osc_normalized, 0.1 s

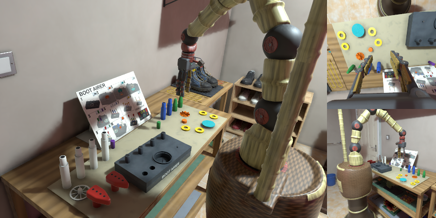R 521 -230 244, -1 1 -100, 1 100 1, 59. Camera -84 816 741, 51 -73 -45, -80 -60 6

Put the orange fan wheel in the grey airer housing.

[0.040, -0.101, -0.095, 0.000, 0.000, 0.000, 0.54]
